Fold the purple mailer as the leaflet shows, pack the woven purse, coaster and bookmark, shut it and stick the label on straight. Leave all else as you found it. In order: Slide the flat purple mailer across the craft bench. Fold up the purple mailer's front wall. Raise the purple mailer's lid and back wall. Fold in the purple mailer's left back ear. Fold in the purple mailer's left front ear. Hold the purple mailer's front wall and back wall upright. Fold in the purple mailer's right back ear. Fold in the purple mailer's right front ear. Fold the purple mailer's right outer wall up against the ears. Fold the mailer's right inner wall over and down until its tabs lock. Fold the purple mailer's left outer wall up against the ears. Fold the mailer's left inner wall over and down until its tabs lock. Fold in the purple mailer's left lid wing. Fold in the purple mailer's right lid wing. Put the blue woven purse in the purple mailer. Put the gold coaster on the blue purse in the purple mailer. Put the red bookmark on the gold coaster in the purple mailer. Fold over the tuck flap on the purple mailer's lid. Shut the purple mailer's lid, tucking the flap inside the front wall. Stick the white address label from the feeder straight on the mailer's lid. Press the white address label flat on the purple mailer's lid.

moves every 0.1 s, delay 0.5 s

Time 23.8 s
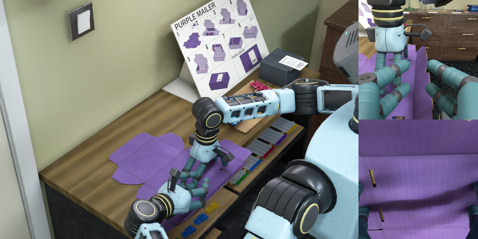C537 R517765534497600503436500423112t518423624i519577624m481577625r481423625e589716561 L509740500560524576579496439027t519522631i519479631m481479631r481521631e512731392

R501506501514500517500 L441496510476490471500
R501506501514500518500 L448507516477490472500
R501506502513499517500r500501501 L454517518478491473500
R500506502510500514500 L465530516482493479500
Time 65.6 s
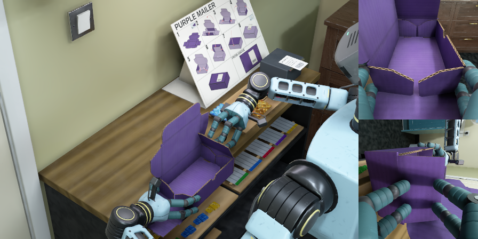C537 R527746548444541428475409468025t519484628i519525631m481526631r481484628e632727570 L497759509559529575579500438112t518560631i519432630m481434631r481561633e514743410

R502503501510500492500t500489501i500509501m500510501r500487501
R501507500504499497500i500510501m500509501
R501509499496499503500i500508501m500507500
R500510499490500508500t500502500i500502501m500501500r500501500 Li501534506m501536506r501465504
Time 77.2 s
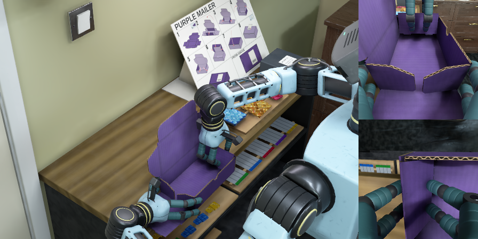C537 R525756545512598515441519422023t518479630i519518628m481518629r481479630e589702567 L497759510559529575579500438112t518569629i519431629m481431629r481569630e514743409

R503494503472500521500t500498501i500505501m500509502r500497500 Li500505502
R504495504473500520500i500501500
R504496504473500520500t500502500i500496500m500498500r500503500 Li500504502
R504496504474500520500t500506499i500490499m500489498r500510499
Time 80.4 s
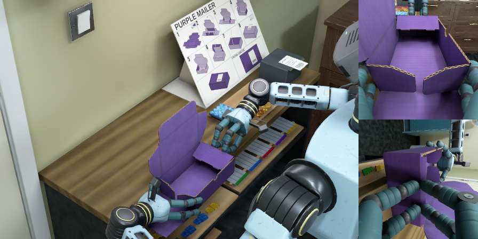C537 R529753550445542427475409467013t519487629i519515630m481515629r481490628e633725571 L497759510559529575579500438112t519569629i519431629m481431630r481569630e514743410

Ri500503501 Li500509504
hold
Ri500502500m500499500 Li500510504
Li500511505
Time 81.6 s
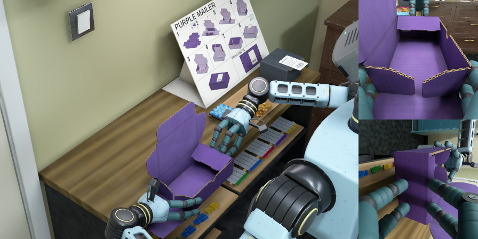C537 R529754550445542428474409467027t519478631i519521631m481519631r481478631e633725571 L497759509559529576579500439112t518569629i519429629m481431630r481569630e515743409

R498496496505500497500t500503500i500493499m500494499r500504500 Lt500497502i500508502
R498496495511500492500t500509498i500486496m500484496r500514497
R498497495513500491500t500519493i500473489m500471489r500528489 Li500506502
R498499496512500491500t500522491i500468485m500467485r500533484 Li500505502
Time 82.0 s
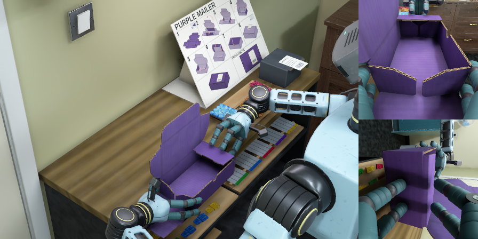C537 R528753549441523422486403482036t519476631i519528632m481527632r481475631e633731567 L497759510559529576579500439112t518569629i519433631m481431630r481569630e515743409

R499501496510499492500t500512495i500481492m500481492r500521491
R499506496510499492500t500504500i500488496m500488496r500509497 Li500504501
R499508496510499492500t500499503i500493498m500493498r500501502 Li500504501
R499510496511500492500t500495504i500497500m500497500r500496504
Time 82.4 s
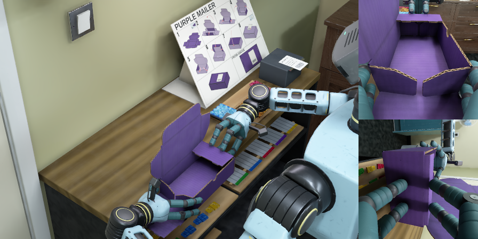C537 R528752548443533425480406474015t519484629i519515629m481516629r481483629e633727570 L497759510559529575579500438112t518570629i519435631m481431630r481569630e515743409

R498511496510500492500t500493503i500500501m500500501r500493504 Li500503501
R498510495508500493500t500493502i500502501m500502501r500491504
Rt500491503i500508504m500508504r500484506 Li500503501
R499508496503499497500i500508504m500508504r500489504 Li500502501
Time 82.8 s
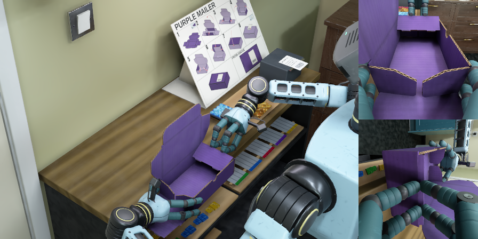C537 R528752548446547430472412463000t519495626i519510627m481510627r481498624e632723573 L498759509559529575579500438112t518569630i519434630m481431630r481569630e514743410

Rt500495502i500508504m500507504 Lt500496501
Ri500505503m500505503
Ri500501501m500500501 Li500502502
Rt500499500i500498500
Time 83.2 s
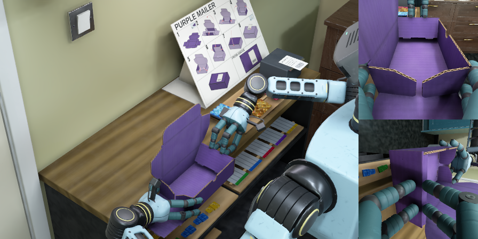C537 R527753548450556434466417455011t519487629i519514628m481514629r481489629e631721574 L498759509559529575579500438112t518569630i519433630m481431630r481569630e514743410

Ri500496499m500496499 Li500503502
Ri500495499m500496499
Rm500495498 Lt501498500
Ri500495498m500495498 Lt501499500
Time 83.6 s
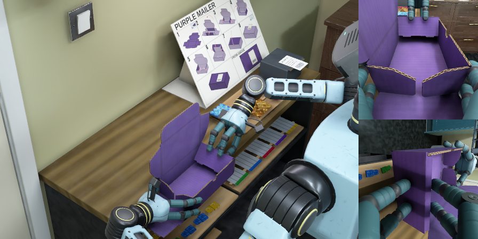C537 R527755547451558435465418454025t519482631i519523633m481523633r481482631e630721574 L497759510559529575579500438112t518568630i519431629m481431630r481569630e514743410

Ri500494498m500495498
Rm500495498
Ri500495498 Lt500499501i500505501
Ri500495499m500495499
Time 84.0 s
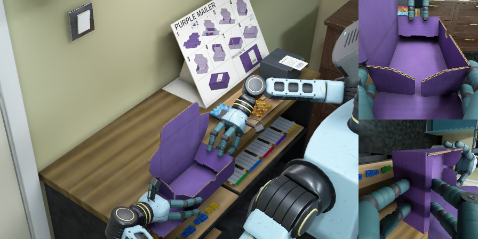C537 R527755547451558435465419454024t519482631i519522632m481522632r481482631e630721574 L497759510559529575579500438112t519568630i519430630m481431630r481569630e514743409

Ri500495499 Li500506501
Ri500496499m500497499 Lt499498501
R500501498501500499500t500504499i500493498m500493498r500507498
R500501498504501498500t500508498i500487496m500488496r500513496 Li500504502
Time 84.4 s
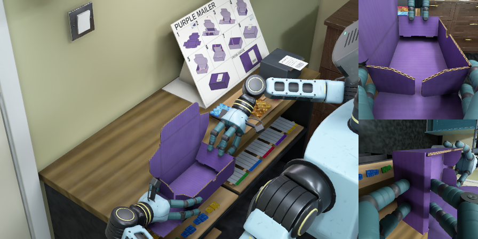C537 R527755548451558435465419454022t519481631i519519631m481519631r481481631e630721574 L497759510559529575579500438112t519569629i519430630m481431630r481569630e514743409

R501500497507501495500t500511496i500483493m500483493r500517493
R501500497510501493500i500483493r500516494
R501500497512500490500 Li500504502
R501500497514500490500t500507498r500513495
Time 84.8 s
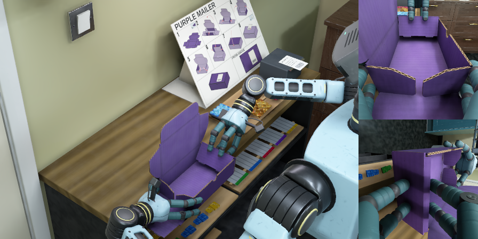C537 R527755547451558435464419454021t519481631i519519631m481519631r481481631e630721574 L497759510559529575579500438112t519570629i519432629m481431630r481569630e514743410

R501501497515500489500e483485506 Li500503502
R500501498515500488500t500505499m500486495r500511496 Lt500497502
R500500498516500488500
R500500498516500488500
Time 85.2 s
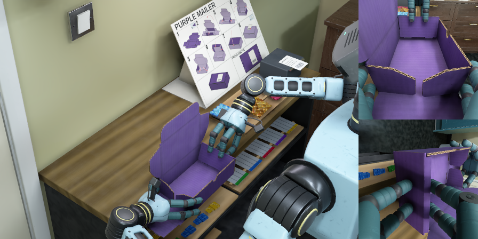C537 R527755547456569442458427446014t519486629i519516630m481516630r481486630e628718575 L497759510559529575579500438112t518570629i519432629m481431630r481569630e514743409

R500500498515500489500
R500500498512500491500i500490496m500491496
R500500499509500493500 Lt500496501
Rt500504498i500492497m500492497r500510496
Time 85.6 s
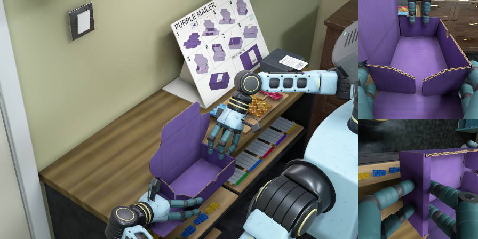C537 R527755546466583456449445434009t519488629i519513629m481513629r481488629e622713577 L497759510559529575579500438112t518570630i519431630m481431630r481569630e514743409

Li500504501
Rm500493497 Lt501497501
hold
Rt500503499
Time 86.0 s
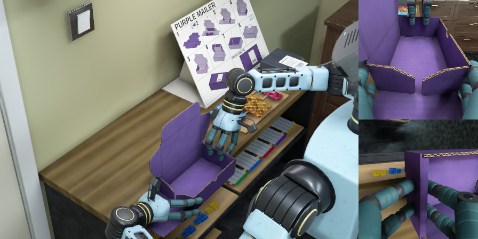C537 R527755546477592470443462427007t519488629i519511629m481511628r481488629e615710577 L497759510559529575578500438112t518569630i519431630m481431630r481569630e514743410

Rt500505498i500489496m500489496r500513495
R501500499504500497500t500507497i500487494m500487494r500515493 Lt500498501
R500501499509500494500i500486494
R500501498514500490500m500487494r500515493
R499502498517500488500
R499503498518500486500 Lt499497501
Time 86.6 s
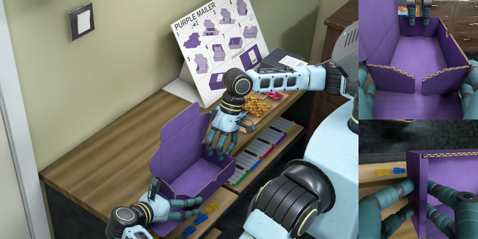C537 R527755546478593471442464426007t519488629i519511629m481511629r481488629e614710577 L497759510559529575578500438112t519568630i519431629m481431629r481569630e514743410

R499503498518500486500
R500505498518500486500i500488495m500489495
R500507498517500487500t500507497i500489495
R500507498515499489500r500515492
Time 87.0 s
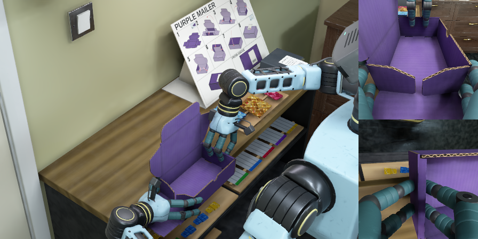C537 R527756546488598484440480423005t519489628i519510628m481510628r481489629e607707576 L498759510559529575578500438112t519569630i519432629m481431630r481569630e514743410

R500508499511500492500
R501507499507500495500i500490496m500491497r500516492
R501507500 Li500503502
Ri500492497m500492498 Lt500498501
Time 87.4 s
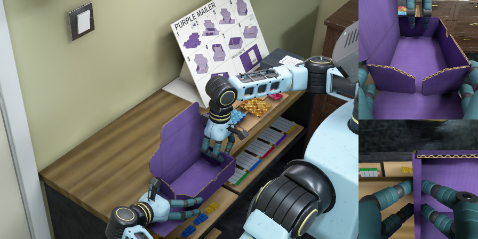C537 R527756546504600505439506421004t519489628i519509628m481509627r481489629e596704571 L498759510559529575579500438112t518569630i519432629m481431630r481569630e514743410

hold
Lt500499500
hold
Li500504501
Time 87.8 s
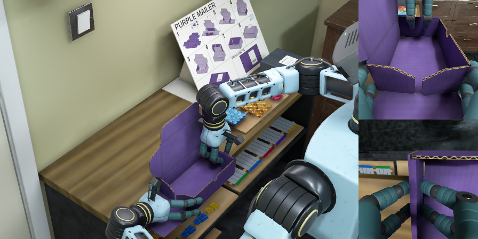C537 R526757546512598515439519423004t519488629i519508627m481508627r481488629e590702568 L498759510559529575579500438112t518569630i519431629m481431630r481569630e514743410

hold
Rt500506498i500496500m500495499r500513494
Rt500504498i500498500m500497499r500511495
R501508500t500503499i500499501m500499500r500509496
R501509500i500499500m500499500r500508497 Lt501498501
R501508500t500502499i500499500m500499500r500507497
Rt500502500i500499500m500499500r500506498
R501504499t500501500m500499500 Lt500498502i500502501
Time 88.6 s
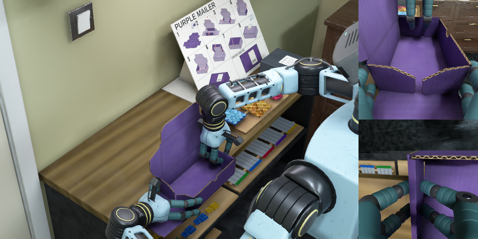C537 R526757546512598515439519423005t519488628i519509628m481509628r481488629e590703568 L498759510559529575579500438112t518569629i519432630m481431630r481569630e514743410

Ri500499500m500500501r500505498
Ri500499500
Ri500500501 Lt500497501
Rm500499499
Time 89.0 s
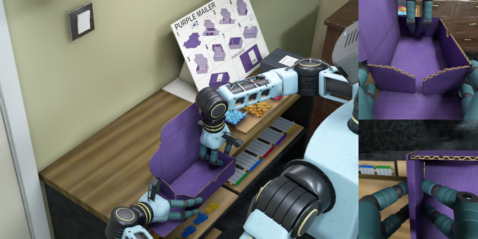C537 R526758546512598515439519423007t519488628i519510629m481510628r481488629e590703568 L497759510559529575579500438112t519569629i519432630m481431630r481569630e514743410

Rt500501500 Lt500496501
Ri500499499r500504499
hold
Rt500500499m500500501r500503499 Lt499497501
R501501500t500499500i500501500m500502501r500502499
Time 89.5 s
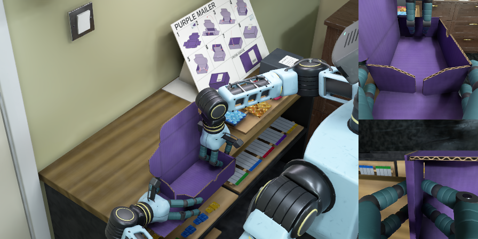C537 R526759546512598515439519423008t519488629i519512630m481511629r481488629e590703568 L497759510559529575578500438112t519570629i519431629m481431630r481569630e514743409

R501502500i500502501m500503501r500501500
Rt500499501i500503501
R501502500t500498501i500501500m500501500r500499501 Li500504501
R501502500t500500501i500498500m500498500r500501501
R502502500r500501500
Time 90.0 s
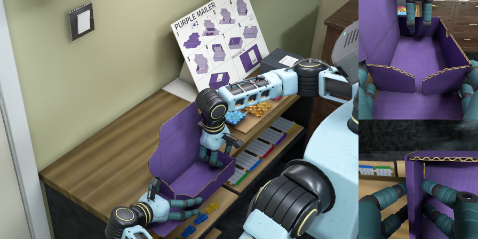C537 R526759546512598515440519423008t519487629i519511629m481512629r481488629e590703568 L497759510559529575578500438112t518569629i519431629m481431630r481569630e514743409

R502502500i500498500m500498500 Lt501497502i500504502
Rr500502500
R501501500t500501500i500499500
hold
